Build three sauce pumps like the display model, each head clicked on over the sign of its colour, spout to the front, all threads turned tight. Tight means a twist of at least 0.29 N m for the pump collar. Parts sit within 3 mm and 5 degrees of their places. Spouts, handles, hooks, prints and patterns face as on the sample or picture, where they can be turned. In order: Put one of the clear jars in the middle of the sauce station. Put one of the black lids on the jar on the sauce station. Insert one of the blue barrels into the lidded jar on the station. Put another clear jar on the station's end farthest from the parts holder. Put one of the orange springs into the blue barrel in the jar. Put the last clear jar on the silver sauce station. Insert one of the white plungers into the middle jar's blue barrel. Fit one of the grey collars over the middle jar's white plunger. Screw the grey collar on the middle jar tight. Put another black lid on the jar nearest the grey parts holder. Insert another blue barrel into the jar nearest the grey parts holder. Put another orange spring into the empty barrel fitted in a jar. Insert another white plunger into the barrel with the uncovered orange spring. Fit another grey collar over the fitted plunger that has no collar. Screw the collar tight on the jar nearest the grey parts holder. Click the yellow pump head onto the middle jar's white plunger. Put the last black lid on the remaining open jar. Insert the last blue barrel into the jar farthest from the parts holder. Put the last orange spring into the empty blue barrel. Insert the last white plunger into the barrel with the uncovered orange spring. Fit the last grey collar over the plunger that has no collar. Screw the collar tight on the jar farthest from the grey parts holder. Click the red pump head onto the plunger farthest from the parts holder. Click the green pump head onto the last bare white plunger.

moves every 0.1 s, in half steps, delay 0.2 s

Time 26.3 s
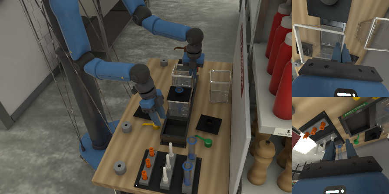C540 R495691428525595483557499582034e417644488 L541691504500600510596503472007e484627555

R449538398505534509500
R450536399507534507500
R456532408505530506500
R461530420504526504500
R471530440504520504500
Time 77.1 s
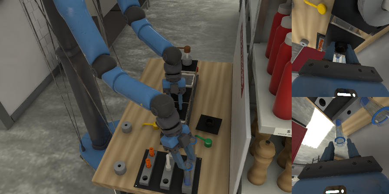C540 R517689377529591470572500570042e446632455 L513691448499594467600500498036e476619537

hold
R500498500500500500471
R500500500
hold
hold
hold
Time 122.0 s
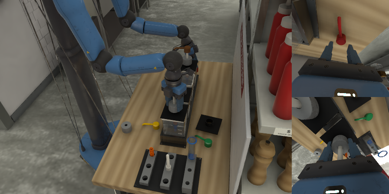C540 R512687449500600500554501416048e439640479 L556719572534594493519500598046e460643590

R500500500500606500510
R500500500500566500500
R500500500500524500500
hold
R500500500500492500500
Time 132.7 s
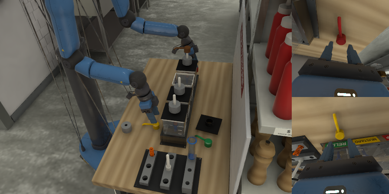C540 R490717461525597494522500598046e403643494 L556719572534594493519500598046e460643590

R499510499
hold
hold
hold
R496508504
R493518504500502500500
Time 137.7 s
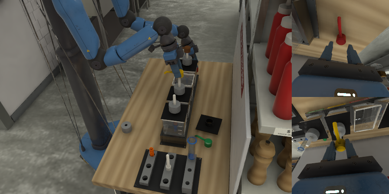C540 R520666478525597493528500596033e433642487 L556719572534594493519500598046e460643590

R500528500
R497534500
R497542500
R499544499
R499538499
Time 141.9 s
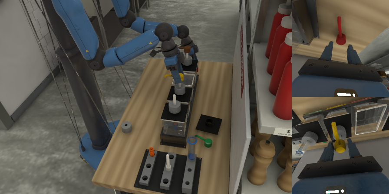C540 R521672478525597492529500596045e432643487 L556719572534594493519500598046e460643590

hold
R500490500
R500476500
R500456500
R500442500
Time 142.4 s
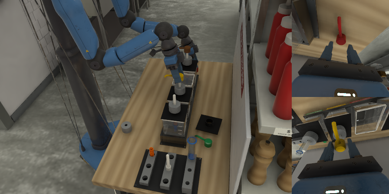C540 R521670478525597492529500596045e433642487 L556719572534594493519500598046e460643590

R506448495500510500500
R516464488501524501508
R531484481503544503500
R544504471503560506500
R550522466505570506500
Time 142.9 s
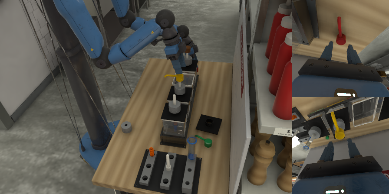C540 R525659475522597489547500588045e442640487 L556719572534594493519500598046e460643590

R550532466507576505500
R550538469507578505500
R548544473510576505500
R545550476511576503500
R541554477511576501500
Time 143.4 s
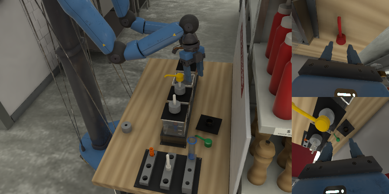C540 R539668467506599485593500536053e460633484 L556719572534594493519500598046e460643590

R538558482514576498500
R535562488516576497500
R532566490517574495500
R526568493519574491500
R522570494518576487500
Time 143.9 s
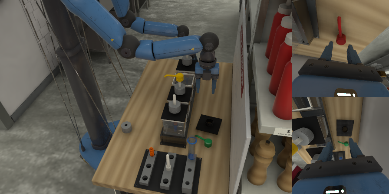C540 R549685462498600498594501465053e472625478 L556719572534594493519500598046e460643590

R517570492518576484500
R513570491517574480500
R508568491514574477500
R503562489511570477500
R501556489508562476500
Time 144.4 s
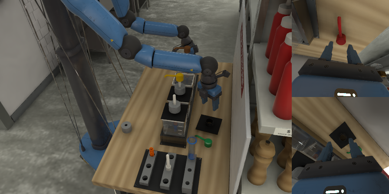C540 R554704459516598509547500412053e469626474 L556719572534594493519500598046e460643590

R499548490505548479500
R497538494502532485500
R499528496500518492500
R499524499
R501512499
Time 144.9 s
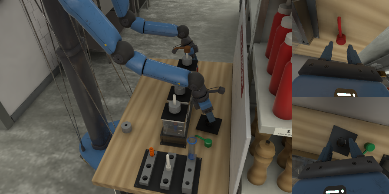C540 R554716457534594503509500400053e463630475 L556719572534594493519500598046e460643590

R500504500
hold
hold
R497506503
R497516503
R499526501
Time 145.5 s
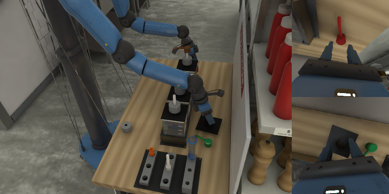C540 R554718457534594503509500400053e464629475 L556719572534594493519500598046e460643590

R500532500
R500524500
R500514500
hold
hold
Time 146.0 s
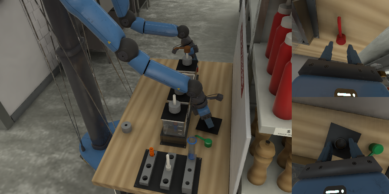C540 R553725457534594503509500400053e468626474 L556719572534594493519500598046e460643590

hold
R499500501500500500470
hold
R500502500
hold
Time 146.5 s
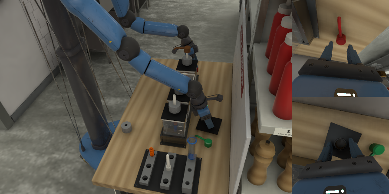C540 R553725457534594503509500400053e469625473 L556719572534594493519500598046e460643590

hold
hold
hold
hold
R500490500
R500480500
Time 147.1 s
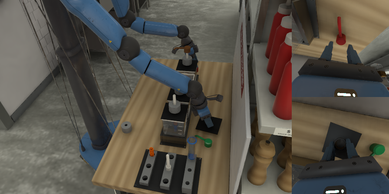C540 R553726457534594503509500400037e470625473 L556719572534594493519500598046e460643590

R504470504499498499500
R509462510499494499500
R519444521500486500500
R524424530501478501500
R523412541500472500500
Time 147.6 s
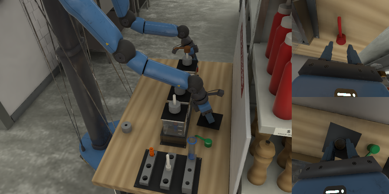C540 R556716460534594504514499401037e464629476 L556719572534594493519500598046e460643590

R520406549500464500500
R510408553500458500500
R498412558501452501500
R478426562501446501500
R465438566500442500500
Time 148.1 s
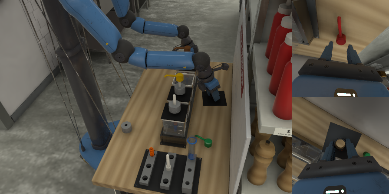C540 R559693472531594514544499410037e463630479 L556719572534594493519500598046e460643590

R452454567500438500500
R445464565501434501500
R440478565501432501500
R440488562501432501500
R440498559501432501500
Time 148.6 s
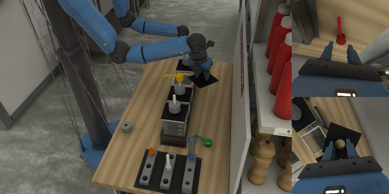C540 R546679491516594530589499455037e458634483 L556719572534594493519500598046e460643590

R442508555501432501500
R451514547500438500500
R463518536500448500500
R473520524500462500500
R482518516500476500500
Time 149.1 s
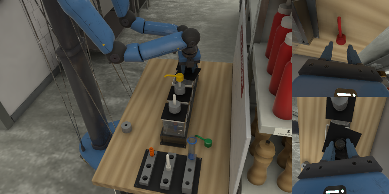C540 R532681505496594534599499513037e455636487 L556719572534594493519500598046e460643590

R491518508501488501500
R499518501
hold
hold
hold
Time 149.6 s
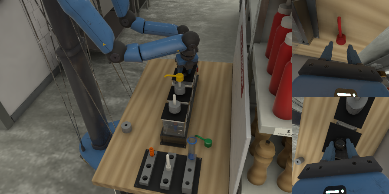C540 R529685507491594534597500525037e455636488 L556719572534594493519500598046e460643590

hold
hold
hold
R500500500
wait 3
R497506500497500500500
R496512501
R497518503
R499520501
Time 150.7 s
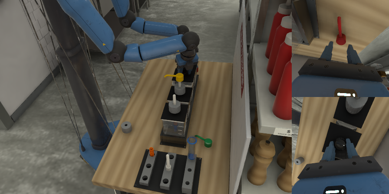C540 R529687507492594533597500524037e454636488 L556719572534594493519500598046e460643590

R499518501
R500514500
hold
hold
hold
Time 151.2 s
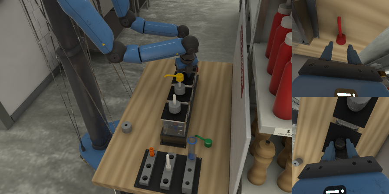C540 R529691507492594533597500524037e454636488 L556719572534594493519500598046e460643590

hold
R499500501500500500512 L496500501
L494500503
R499498499
hold
hold
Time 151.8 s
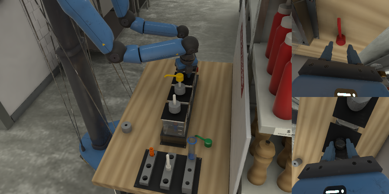C540 R529691507492594532597500524044e454636488 L555719572534594493519500598046e460643590

R500498500
R500488500
R500476500
R500468500
R501468499
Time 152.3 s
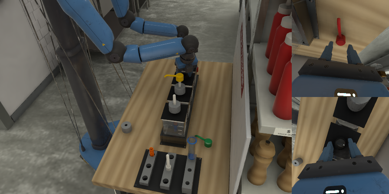C540 R529688507492594532597500524049e454636488 L555719572534594493519500598046e460643590

R508472485497496500500
R519478467493492498493
R532476442489486497500
R539474420485482495500
R539472403481478493500
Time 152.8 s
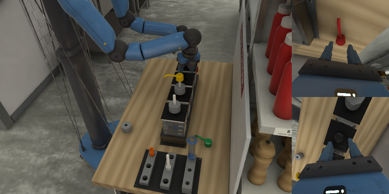C540 R532682502492595529596500529049e456635488 L555719572534594493519500598046e460643590

R531476394478476490500
R513486389477474489500
R494496385475474487500
R478502385474476486500
R470504388475478484500
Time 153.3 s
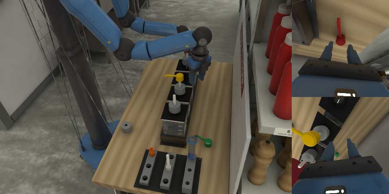C540 R539676474496600509587500549042e464630482 L556719572534594493519500598046e460643590

R465504389478476485500
R468504389480476483500
R472502388480476483500
R474500387480476483500
R475500388481476482500
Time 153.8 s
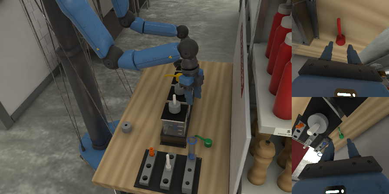C540 R531677439513598487572499570042e450636475 L555719572534594493519500598046e460643590

R478502391484476482500
R480506403488478484500
R484508415490482485500
R487512437491486490500
R492516458493490493500
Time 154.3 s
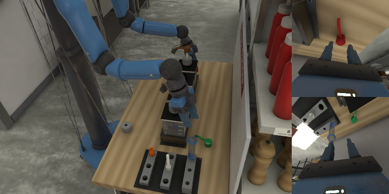C540 R525678413531593480557499582042e444638470 L555719572534594493519500598046e460643590

R498520480
R500518494
R500510500
hold
hold
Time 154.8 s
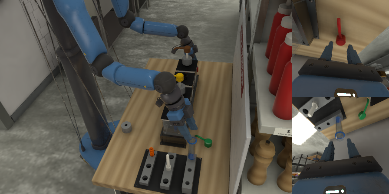C540 R524683405536591478551500586042e441638468 L555719572534594493519500598046e460643590

R500506503
R498514504
R498522504
R499528501
R500522500
R500512500
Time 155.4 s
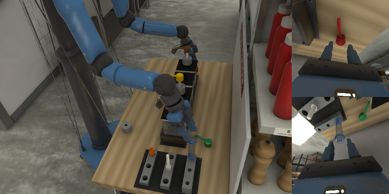C540 R524686405536591478552500586042e441638468 L555719572534594493519500598046e460643590

R500504500
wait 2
R499500501500500500471
hold
R500500500
hold
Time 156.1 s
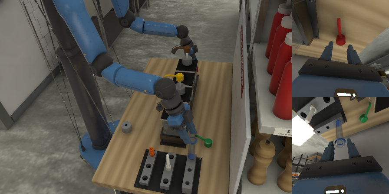C540 R524689406536591478552500586042e441638469 L555719572534594493519500598046e460643590

hold
R500500500
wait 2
R500486500
R500470500
R500452500
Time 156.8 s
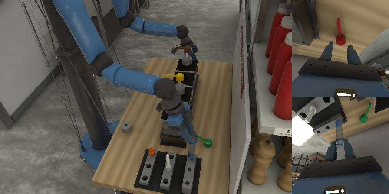C540 R524689406536591478552500586026e441638469 L555719572534594493519500598046e460643590

R499440501
R500446503
R502458509499498499500
R508458527499494499500
R513450550500490500500
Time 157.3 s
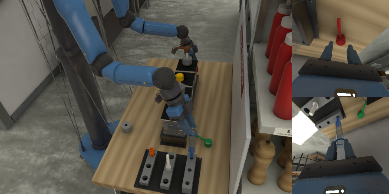C540 R524676406536591478551500586026e442638468 L555719572534594493519500598046e460643590

R517438573500486500500
R520430592500482500500
R521430605501480501500
R521434610501482501500
R521442613500482500500
